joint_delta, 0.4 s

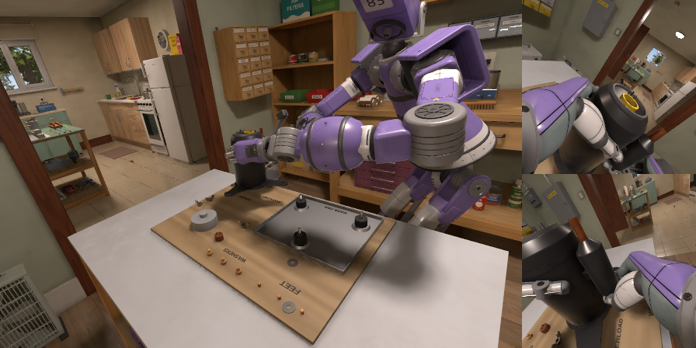R joints 82 15 -81 108 -6 -87 148, 555 98 116, 57 62 -54, 73 -69 -2, 0, tips 14 43 122, 16 54 124, 6 45 62, -10 43 56. L joints 91 63 -73 98 127 -20 23, 590 139 198, 3 -92 -38, -100 -2 -2, 96, tips 8 5 124, 17 -108 123, 2 -105 125, -14 -105 121. Torso joints 415. Base. Camera 524 923 454, 5 -92 -40, -99 1 -13

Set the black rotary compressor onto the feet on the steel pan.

R513492508507511494485500t508539474i509460472m500500500r500500500 L505508503523498496497485t509447498i502537506m502517501r502510502 T501 B494506500
